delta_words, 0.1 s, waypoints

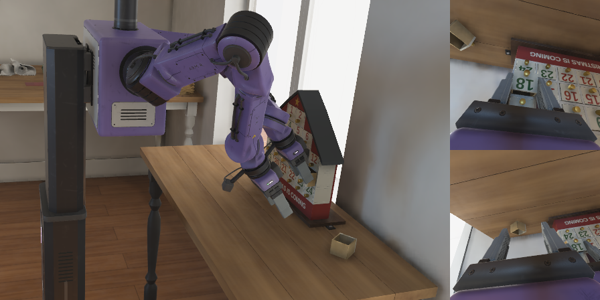R 196 590 1295, 53 82 20, -35 -1 94, 66. L 282 575 1493, 54 82 20, -35 0 94, 49. Base. Camera 1505, 3 33 94, 100 -9 0

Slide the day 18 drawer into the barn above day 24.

R right 0 L right 7 away 3 tipaway 0 close 10 B500500500
